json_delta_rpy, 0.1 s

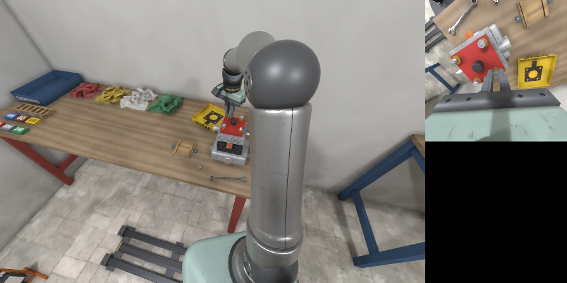R 558 -31 222, 1 0 -100, 76 65 0, 12. Head -10 48. Camera 10 137 680, 65 -11 -75, -17 -99 0

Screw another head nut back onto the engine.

{"arm": {"rotation": {"roll": 0.0, "pitch": 0.2, "yaw": -12.2}, "grip": 0.00}}
